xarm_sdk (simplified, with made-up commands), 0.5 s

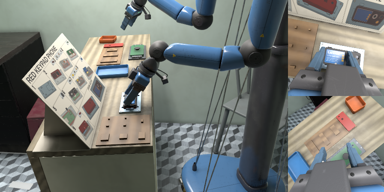R 424 -524 170, 42 -38 -82, -67 -74 0, 60. L 514 27 44, 56 -12 -82, -21 -98 0, 61. Base. Camera 608 967 592, -14 -85 -50, -98 20 -6
right.set_servo_cartesian([424.0, -524.3, 170.4, -179.9, -34.7, -42.1])
right.set_gripper_position(541)
left.set_servo_cartesian([514.0, 27.1, 44.5, 179.8, -35.2, -12.0])
left.set_gripper_position(554)
base.move(0.0, 0.0, 0.0)

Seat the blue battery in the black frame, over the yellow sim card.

left.set_servo_cartesian([513.3, 26.9, 51.7, 179.8, -35.3, -12.0])
base.move(0.1, 0.2, 0.0)
